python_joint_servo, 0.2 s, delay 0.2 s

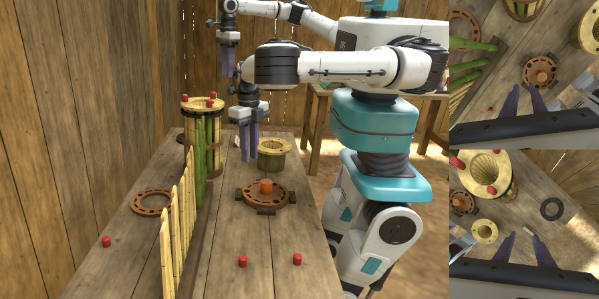R joints 119 56 -113 83 106 -94 -6, 498 -382 349, 0 0 -100, 51 -86 0, 48. L joints 92 19 -103 102 93 -80 40, 390 47 177, -7 5 -100, -67 -74 1, 28. Torso joints 391. Base. Camera 399 957 608, 7 -91 -41, -100 -8 2
right.servo_j([2.083, 0.977, -1.968, 1.450, 1.841, -1.645, -0.105])
right.gripper.move(0.048)
left.servo_j([1.606, 0.327, -1.802, 1.773, 1.619, -1.404, 0.698])
left.gripper.move(0.028)
torso.move(0.391)
base.move(0.000, 0.000, 0.000)

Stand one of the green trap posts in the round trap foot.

right.servo_j([2.085, 0.976, -1.968, 1.448, 1.842, -1.648, -0.105])
left.servo_j([1.725, 0.346, -1.720, 1.583, 1.742, -1.511, 0.499])
torso.move(0.389)
